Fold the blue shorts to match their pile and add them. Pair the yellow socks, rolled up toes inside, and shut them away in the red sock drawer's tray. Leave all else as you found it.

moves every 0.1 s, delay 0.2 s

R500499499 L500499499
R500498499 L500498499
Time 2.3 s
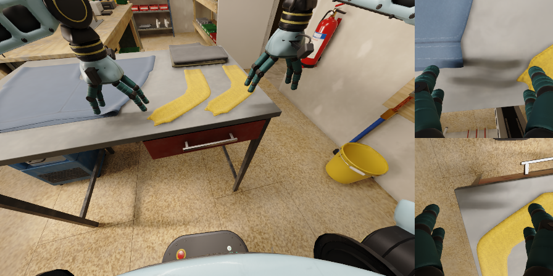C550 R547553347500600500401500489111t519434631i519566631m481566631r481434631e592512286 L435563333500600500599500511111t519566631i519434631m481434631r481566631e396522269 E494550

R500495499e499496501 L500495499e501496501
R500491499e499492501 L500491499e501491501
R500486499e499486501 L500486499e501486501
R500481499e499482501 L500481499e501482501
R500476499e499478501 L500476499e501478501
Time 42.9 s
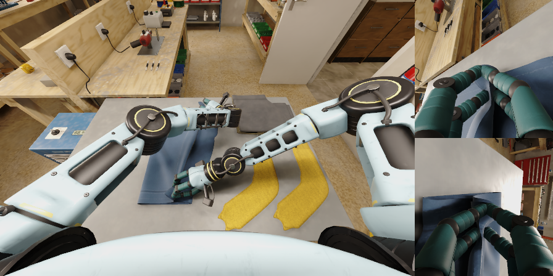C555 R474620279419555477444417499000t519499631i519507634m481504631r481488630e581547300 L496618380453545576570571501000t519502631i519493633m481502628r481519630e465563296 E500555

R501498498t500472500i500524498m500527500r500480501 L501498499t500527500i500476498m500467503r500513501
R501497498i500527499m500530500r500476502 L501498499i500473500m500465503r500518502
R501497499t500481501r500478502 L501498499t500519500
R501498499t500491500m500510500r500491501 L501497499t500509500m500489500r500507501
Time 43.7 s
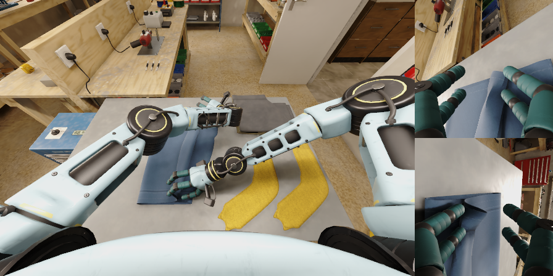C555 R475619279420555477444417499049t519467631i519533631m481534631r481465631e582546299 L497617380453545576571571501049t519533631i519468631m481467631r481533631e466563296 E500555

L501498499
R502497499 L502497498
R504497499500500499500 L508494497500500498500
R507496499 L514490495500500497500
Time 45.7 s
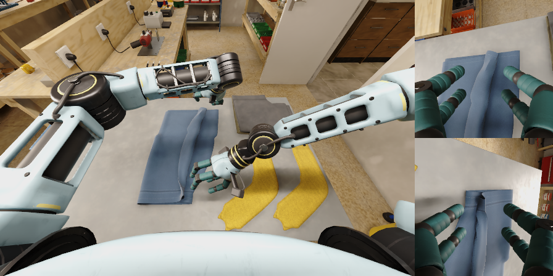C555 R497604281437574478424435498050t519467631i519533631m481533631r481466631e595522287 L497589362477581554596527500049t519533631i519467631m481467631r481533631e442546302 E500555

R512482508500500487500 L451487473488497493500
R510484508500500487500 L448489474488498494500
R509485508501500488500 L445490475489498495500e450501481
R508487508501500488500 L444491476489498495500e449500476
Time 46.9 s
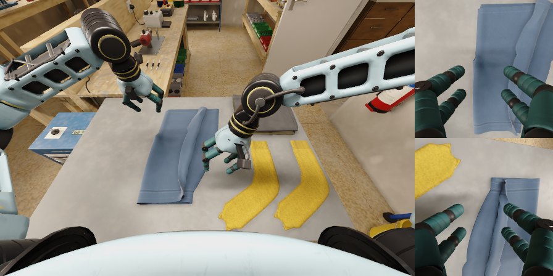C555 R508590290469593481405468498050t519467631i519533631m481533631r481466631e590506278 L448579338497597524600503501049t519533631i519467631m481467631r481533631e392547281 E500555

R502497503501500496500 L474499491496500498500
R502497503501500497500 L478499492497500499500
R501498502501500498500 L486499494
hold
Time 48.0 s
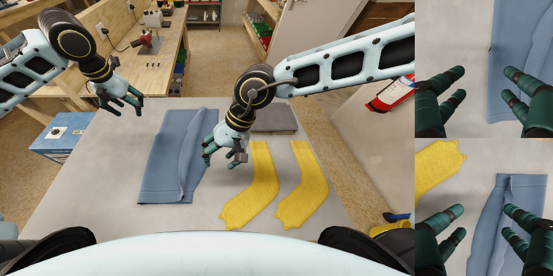C555 R508589293475595482403475498050t519467631i519533631m481533631r481466631e587503278 L435579333499598518600500502049t519533631i519467631m481467631r481533631e384548271 E500555

R491504503501500498500t500473500i500530500m500530500r500470500 L513504507499500498500t500527500i500472500m500472500r500529500
R489505504502500497500t500482500 L515505509499500498500i500478499m500478499r500522499
R487505505502501496500t500490499m500512499 L518506510499500498500t500510499i500487499
R485506505502501496500r500496499 L521507512499500498500
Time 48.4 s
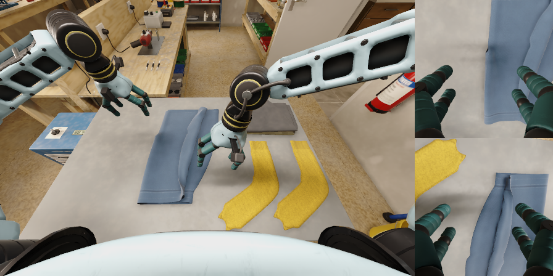C555 R506590294477596482403476498102t519440632i519559632m481558632r481441632e582503280 L438581335501599517600499502100t519559632i519443632m481442632r481558632e386548274 E500555

R483508506502501495500 L525510514499500497500
R481511507503500495500t500499500 L528512516499500496500
R480513507503500494500 L530515517498500496500
R478515508504500493500 L532518518498500496500
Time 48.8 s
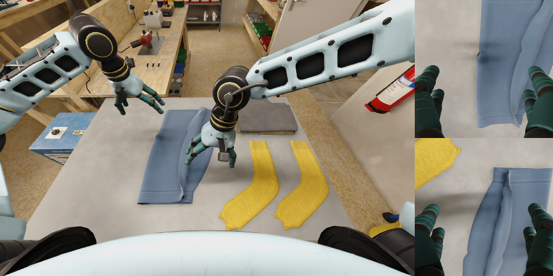C555 R501592295482597484402482498111t519434631i519566631m481566631r481434631e575502283 L444583339503599515600496502111t519566631i519434631m481434631r481566631e390549279 E500555

R478517508504500493500 L534521519498500495500
R478519509504500492500 L535524518498500495500
R480521509504501492500 L536526518498501494500e526510518
R482523508505501492500 L535529516498501494500e525509516
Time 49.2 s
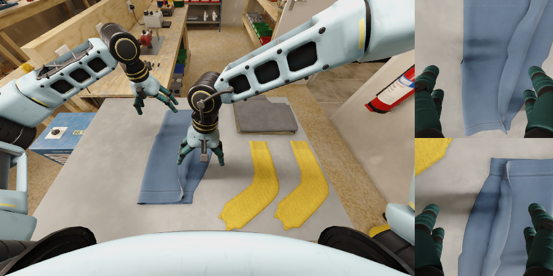C555 R494598298491599488401490497111t519434631i519566631m481566631r481434631e561503285 L455589346508599511600492502111t519566631i519434631m481434631r481566631e398551286 E500555

R484524508505500492500 L534530514498500494500e525512514
R486525507504500493500 L532531511498500495500
R488526507504500493500 L529531509498500496500
R489526506504500494500 L526531509498501496500
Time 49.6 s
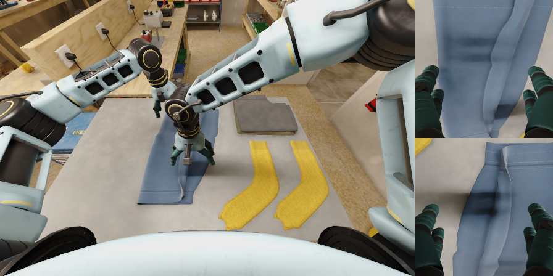C555 R487606302501600492400501498111t519434631i519566631m481566631r481434631e546507287 L467599352515599508599485502111t519566631i519434631m481434631r481566631e407555292 E500555

R491525505504500494500 L523531507498501496500
R493523504503500495500e482523506 L520530505
R495521503502500495500e489524509 L517527504499500497500
R497519503502499496500e494524510 L514525503499500498500
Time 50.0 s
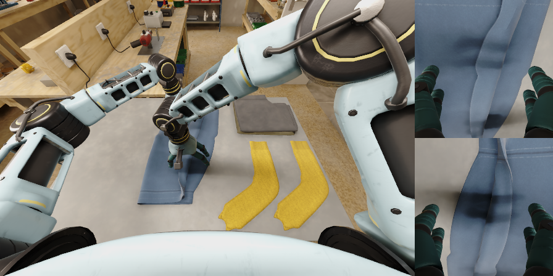C555 R482616305511599497401511498111t519434631i519566631m481566631r481434631e533515288 L477612356520598503598480502111t519566631i519434631m481434631r481566631e417562296 E500555

R498516502502499497500e495520508 L512521502499500498500
R498514501502500498500e496517506 L510519501
R499511500502500498500e496515505 L509515500500500499500
R499510500502500498500e497513504 L507513499499500499500
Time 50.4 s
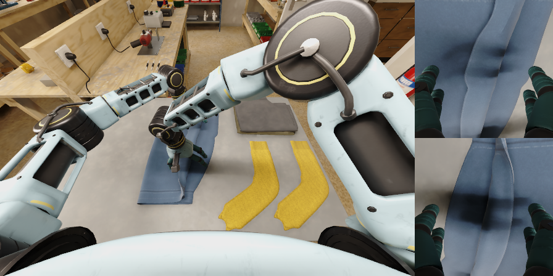C555 R481622306515599498401515497111t519434631i519566631m481566631r481434631e531521290 L482620357523597501597477502111t519566631i519434631m481434631r481566631e421564297 E500555

R500506500 L505508499
hold
hold
R501500499
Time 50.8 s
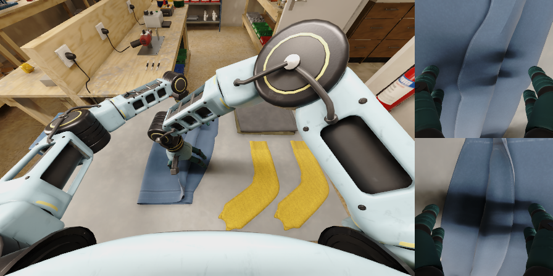C555 R480626306518598500402518498111t519434631i519566631m481566631r481434631e530525292 L484625358524597500597476502111t519566631i519434631m481434631r481566631e424567297 E500555

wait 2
R503499499 L503499499
R506499499e506501504 L506499499
R508499499 L509499499
R510500498 L512500498
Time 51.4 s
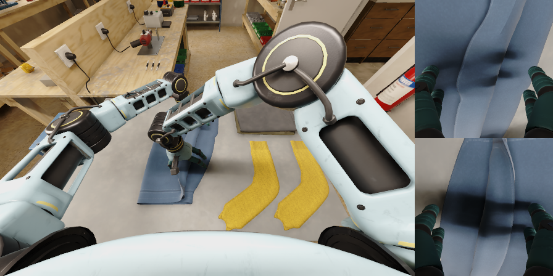C555 R481626306518598500402518498111t519434631i519566631m481566631r481434631e530525292 L484625358524597500597476502111t519566631i519434631m481434631r481566631e424567297 E500555

R512500498 L514500498
R513499498 L515499498
R515499498 L518499498
R518499498e508491499 L521499497
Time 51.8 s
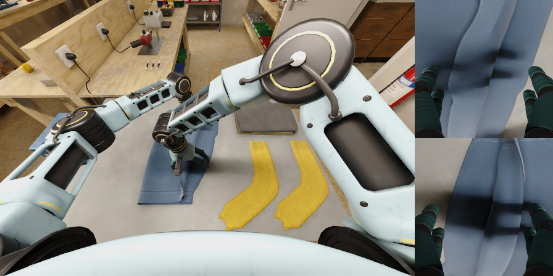C555 R484626306518598500402518498111t519434631i519566631m481566631r481434631e533524293 L488625358524597500597476502111t519566631i519434631m481434631r481566631e428567298 E500555

R521499498e509490499 L524499497
R523499497e510490499 L526499497
R524498497e513490500 L528498497
R525497497e514489499 L529497497
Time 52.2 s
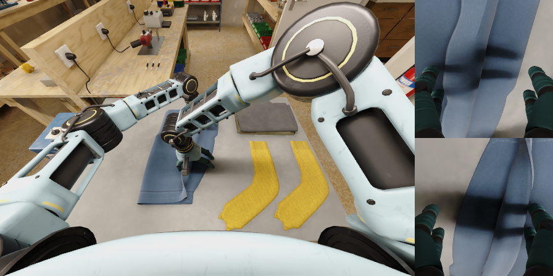C555 R490626306518598500402518498111t519434631i519566631m481566631r481434631e537520292 L496625357524597500597476502111t519566631i519434631m481434631r481566631e434567299 E500555

R525496497 L530496497
R525496497 L530496497
R524496498 L529496497
R523496498 L528496497
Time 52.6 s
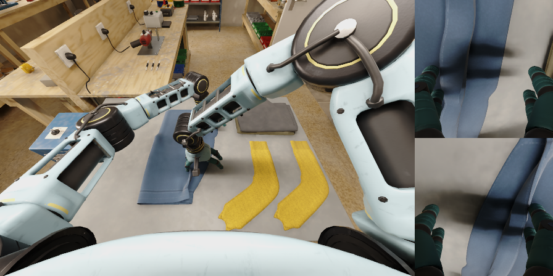C555 R499625305517598501402517498111t519434631i519566631m481566631r481434631e542516292 L506624357524597500597476502111t519566631i519434631m481434631r481566631e442566300 E500555

R521496498 L526496497
R520496498 L523496497
R517497498 L520496497
R515497498 L517496497
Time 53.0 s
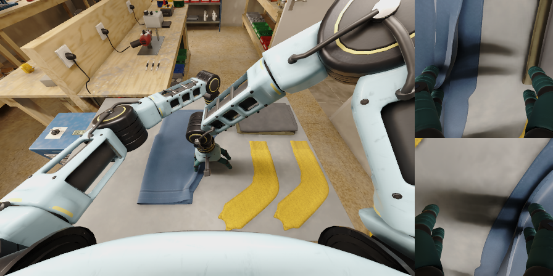C555 R505624305517598500402517498111t519434631i519566631m481566631r481434631e546513291 L514623356524597500597476502111t519566631i519434631m481434631r481566631e449565300 E500555

R512497498 L514496498
R510497498 L512497498
R508498499 L510497498
R507498499 L508498498
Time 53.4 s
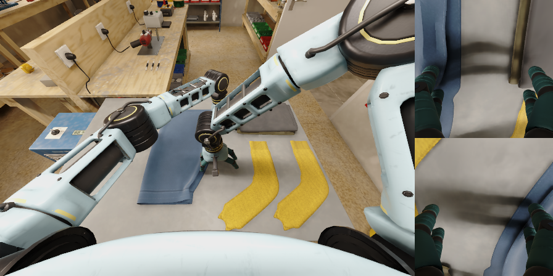C555 R511623305517598500402517498111t519434631i519566631m481566631r481434631e550511291 L520622356524597500597476502111t519566631i519434631m481434631r481566631e456564299 E500555

L505498499
R502499499
hold
hold
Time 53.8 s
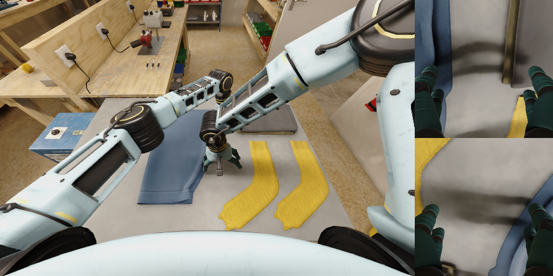C555 R514622305517598500402517498111t519434631i519566631m481566631r481434631e551510290 L524622356524597500597476502111t519566631i519434631m481434631r481566631e460563298 E500555

hold
hold
L499499498
R499500499 L498499498
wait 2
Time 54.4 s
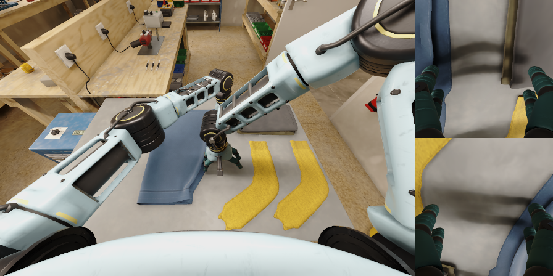C555 R514622305518598500402518498111t519434631i519566631m481566631r481434631e551510290 L524621356524597500597476502111t519566631i519434631m481434631r481566631e460563298 E500555

hold
hold
R501496498500498501500t500512500i500488500m500488500r500512500 L497494497501502500500t500488500i500512500m500513500r500488500
R501492498500496501500 L494487495502503499500e483495506
R502489498500495502500t500511500i500489500m500489500r500511500 L492482494503503499500t500489500i500511500m500511500r500489500
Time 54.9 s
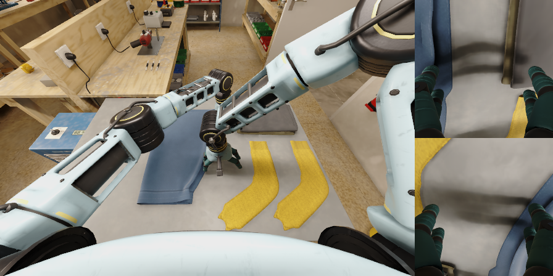C555 R514622305518598500402518498111t519434631i519565631m481566631r481434631e551510290 L523621356524597500597476502111t519565631i519434631m481434631r481565631e460563298 E500555

R502488498500494502500t500511499i500490499m500489499r500511499 L490479493503504499500t500489500i500511500m500511500r500489500
R503486499500493502500t500511500i500490500m500489500r500511500 L489477493502504499500t500488500i500511500m500511500r500489500
R504485499500492503500t500512500i500489500m500488500r500511500 L489474493502505499500t500489500i500511500m500511500r500489500
R505483499500492503500t500512500i500489500m500488500r500512500 L488473492503506499500t500489500i500511500m500511500r500489500
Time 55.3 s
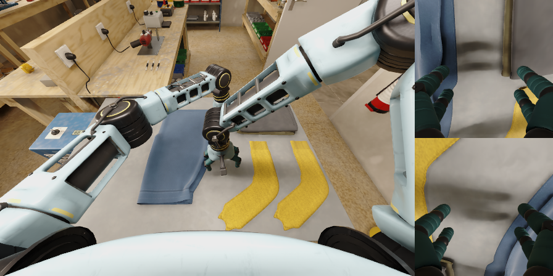C555 R514619304515599501402515491083t519451631i519550631m481550631r481450631e555508289 L521615355525597503597475497083t519549631i519449631m481450631r481550631e452561300 E500555

R505482498500491503500t500511500i500489500m500488500r500511500 L486471492504506499500t500490500i500511500m500511500r500489500
R506481498500490504500t500505500i500490500m500495500r500505500 L483472490504507500500t500495500i500510500m500504500r500495500
R506479498500488504500t500503500i500495500m500495500r500505500 L482473489504508499500t500497500i500504500m500505500r500495500
R507479498499487505500i500499500m500498500r500502500 L480479488505510499500m500502500r500498500
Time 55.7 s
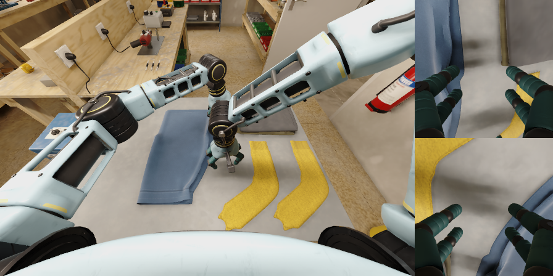C555 R516613304511599503402511481056t519465631i519538631m481537631r481463631e561505287 L516606352526596506596475489057t519535631i519462632m481463631r481538631e443559301 E500555

R508479498499486505500t500507499i500492499m500490499r500510499 L478484487505512500500t500493499i500509499m500511499r500489499
R509482499500484505500t500501500i500499500m500499500r500501500 L475488486505515500500t500499500i500502500m500503500r500497500e468495496
R510484499500483505500t500499500i500499500r500501500 L473490485505517500500e468496495
R510487499502482505500m500502500r500498500 L471490483505519500500i500498500
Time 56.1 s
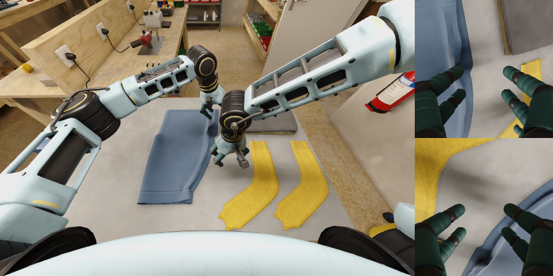C555 R518606304504600503406505465046t519469631i519532631m481531631r481468631e571503284 L510599348528596509594475476046t519531631i519468631m481469631r481531631e433557301 E500555

R510489498503481505500i500501500m500501500 L469491482506520501500m500498500r500502500
R511490499504481505500e534511492 L468491481506520501500
R512491499504480505500e539518494 L467492480506521501500
R513492499504479505500e542524494 L466492480506522500500
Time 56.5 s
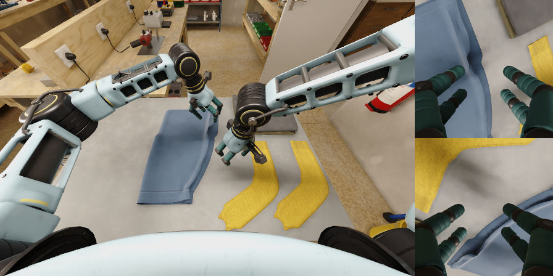C555 R522601304495600507418500443049t519467631i519533631m481533631r481467631e585504279 L498595342530595510585479451049t519533631i519467631m481467631r481533631e417556297 E500555

R513492500505479505500e541527492 L465493480507522500500
R513492500505479505500e540529490 L464493479507522500500
R513492500505479505500e537530488 L464494479507522501500
R513494500504480505500e532527486 L464495479506521501500
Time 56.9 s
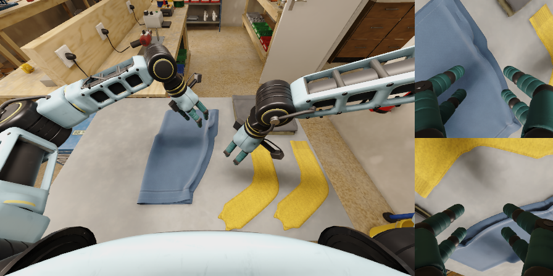C555 R527598305486599510435499424049t519467631i519533631m481533631r481467631e600513276 L486592335532594511569485429049t519533631i519467631m481467631r481533631e404556291 E500555

R513495500504481505500e529527485 L465496480506521501500
R513495501504482504500e526527485 L466496480505520501500
R512496501504482504500 L468497481505519501500
R512497501504483504500 L469498482505518500500
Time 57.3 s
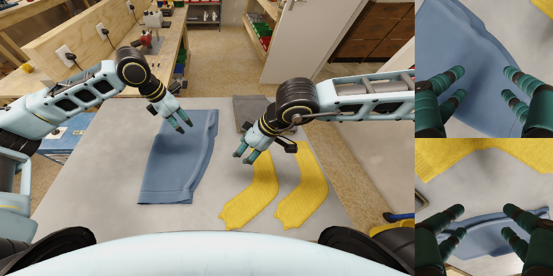C555 R531596305479597510453499412049t519467631i519533631m481533631r481467631e609520272 L475591329534594510552491415049t519533631i519467631m481467631r481533631e395556284 E500555

R511497501504484504500 L471498483505516500500
R510497500503486503500 L473498484504515500500
R509498500503487503500 L475498485504514501500
R508498500503488503500 L477499486504513501500
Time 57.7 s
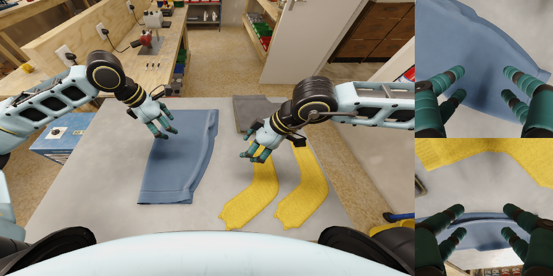C555 R535595306471595509474502403049t519467631i519533631m481533631r481467631e618529266 L464590322536593510531498405049t519533631i519467631m481467631r481533631e385555272 E500555

R508499501503489503500 L479500487503511501500
R507499501502490502500 L482500489503510500500
R506499500502492502500 L484499490502509500500
R505499500501493501500 L486499491502508500500
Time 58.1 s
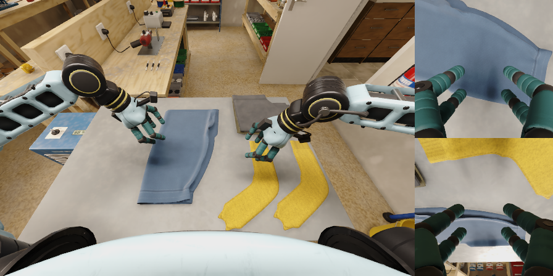C555 R537594306467594508487504401049t519467631i519533631m481533631r481467631e620532263 L457590318536593509518502402049t519533631i519467631m481467631r481533631e381555265 E500555

R505499500501493501500 L487499491502507500500
R505500500501494501500 L488500492502506500500
R504500500502495501500 L489500493502506500500
R503500499501497501500 L493499495
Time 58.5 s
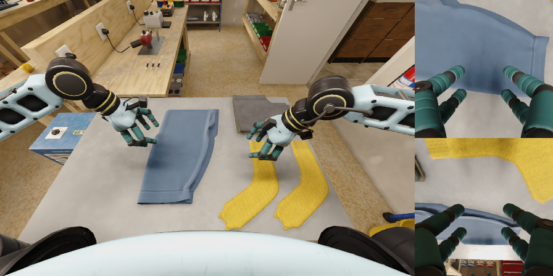C555 R539594307464593506496505400049t519467631i519533631m481533631r481467631e622535261 L452589315537592508509505401049t519533631i519467631m481467631r481533631e378554259 E500555

hold
hold
hold
L500500499
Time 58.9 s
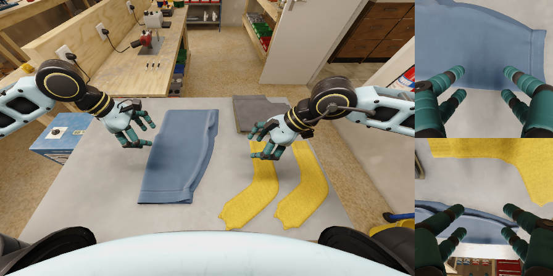C555 R540594307463593506499506400049t519467631i519533631m481533631r481467631e623536259 L450589314538592508504507400049t519533631i519467631m481467631r481533631e376553256 E500555

R500499499
L500500499
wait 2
B498503500
L500500499 B493512500
L499500498 B485525500
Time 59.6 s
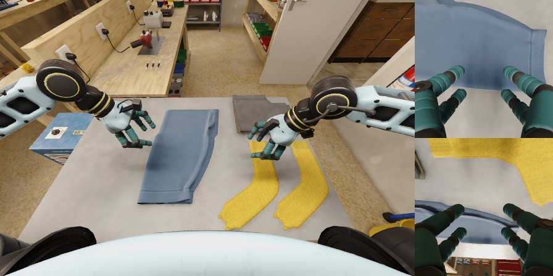C555 R540594307463593506499506400049t519467631i519533631m481533631r481467631e622536259 L450589314537592508504507400049t519533631i519467631m481467631r481533631e376553255 E500555

B478537501
B473546501
B471550501
B471549501
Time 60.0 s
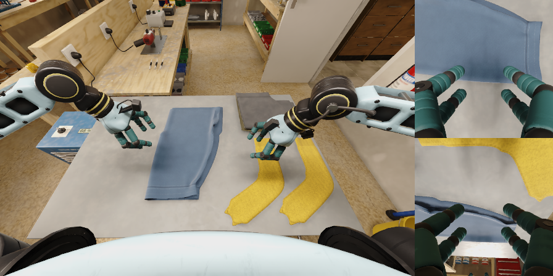C555 R539594306463593506499506400049t519467631i519533631m481533631r481467631e618536257 L449589313537593508504507400049t519533631i519467631m481467631r481533631e372553252 E500555

B474544501
R503501501 B479536501
B486524500
B493511500
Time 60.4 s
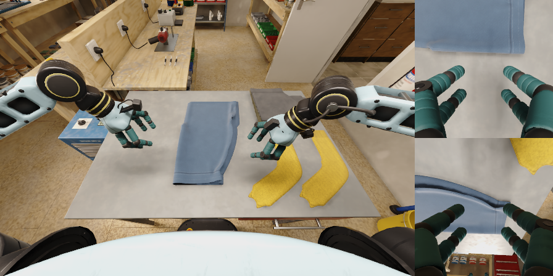C555 R540594307463593506499506400049t519467631i519533631m481533631r481467631e624536260 L450590314538592508504507400049t519533631i519467631m481467631r481533631e378553256 E500555

L504499501500500501500
hold
hold
L498500498
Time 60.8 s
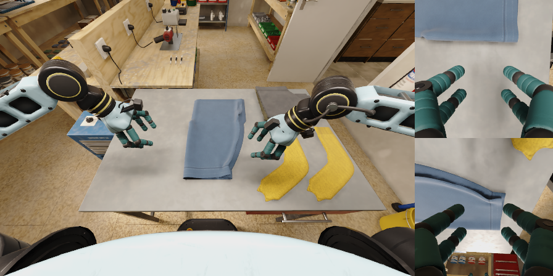C555 R541594307463593506499506400049t519467631i519533631m481533631r481467631e623536260 L450590314537592508504507400049t519533631i519467631m481467631r481533631e377553257 E500555

hold
hold
hold
hold
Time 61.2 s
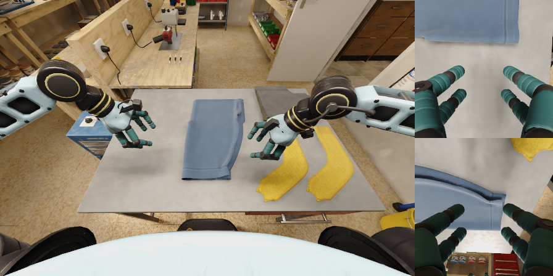C555 R540594307463593506499506400049t519467631i519533631m481533631r481467631e623536259 L450590314537593508504507400049t519533631i519467631m481467631r481533631e377553256 E500555

R497502498 L505502497
R492504495 L509505493
R488506494 L513508491
R487507494 L516510490
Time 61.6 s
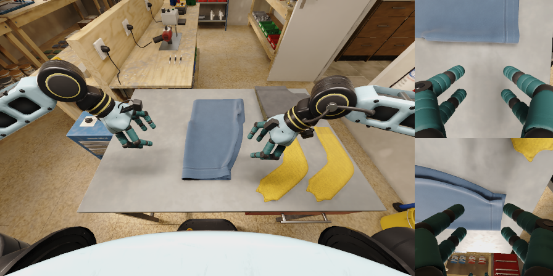C555 R540594307463593506499506400049t519467631i519533631m481533631r481467631e622536260 L450590314537593508505507400049t519533631i519467631m481467631r481533631e376553256 E500555

R485508494 L519512489
R483510493500500499500 L522514487500500501500
R480512491 L525516486
R478514490 L527519485
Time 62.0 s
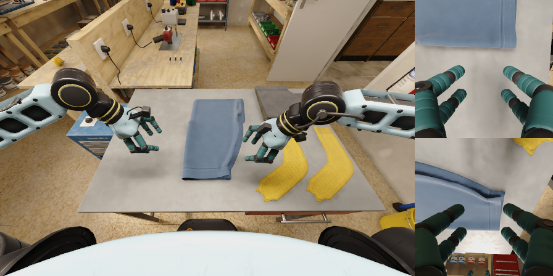C555 R535597305463593506499506400049t519467631i519533631m481533631r481467631e621534263 L455593311537593508504507400049t519533631i519467631m481467631r481533631e377554258 E500555

R476517491 L529521484
R475519491500500499500 L530524483500501500500
R475521491e476491529 L530525483500501501500
R475522491 L530527484
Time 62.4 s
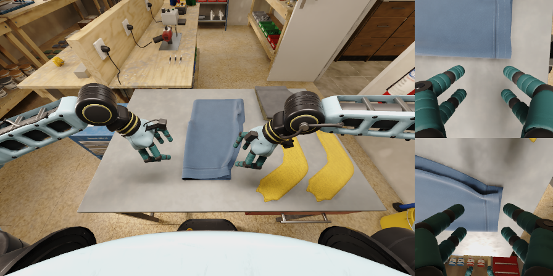C555 R528602302465593506499506400049t519467631i519533631m481533631r481467631e616532271 L465600306536593508504507400049t519533631i519467631m481467631r481533631e380558263 E500555

R477524492501501500500 L528527486
R480525494501501500500 L526528487500500501500
R482526495 L523528490
R485526496500500500500 L520527491
